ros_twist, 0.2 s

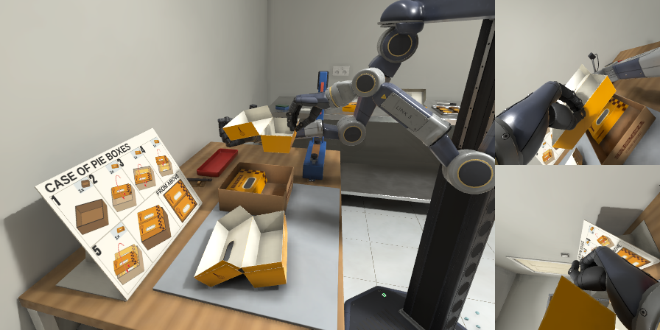R 606 -363 277, 49 72 49, 87 -44 -23, 0, tips 35 65 102, 20 42 64, 6 40 64, -10 37 59, -22 37 55. L 430 -232 275, 30 -31 -90, -38 83 -41, 0, tips 21 -44 123, 24 -56 125, 8 -50 125, -12 -44 119, -28 -51 109. Base. Camera 918 469 514, -39 -84 -39, -90 43 -2

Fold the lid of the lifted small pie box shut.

right_twist: {linear: {x: 0.006, y: -0.007, z: 0.074}, angular: {x: 0.00, y: 0.00, z: 0.00}}
right_gripper: {position: 0.000}
right_thumb: {thumb_x: 0.000, thumb_y: 0.000, thumb_z: 0.000}
right_index: {index_x: 0.000, index_y: 0.000, index_z: 0.000}
right_middle: {middle_x: 0.000, middle_y: 0.000, middle_z: 0.000}
right_ring: {ring_x: 0.000, ring_y: 0.000, ring_z: 0.000}
right_little: {little_x: 0.000, little_y: 0.000, little_z: 0.000}
left_twist: {linear: {x: -0.021, y: -0.033, z: -0.127}, angular: {x: 0.00, y: 0.00, z: 0.00}}
left_gripper: {position: 0.000}
left_thumb: {thumb_x: 0.000, thumb_y: 0.000, thumb_z: 0.000}
left_index: {index_x: 0.000, index_y: 0.000, index_z: 0.000}
left_middle: {middle_x: 0.000, middle_y: 0.000, middle_z: 0.000}
left_ring: {ring_x: 0.000, ring_y: 0.000, ring_z: 0.000}
left_little: {little_x: 0.000, little_y: 0.000, little_z: 0.000}
cmd_vel: {linear: {x: 0.000, y: 0.000}, angular: {z: 0.00}}
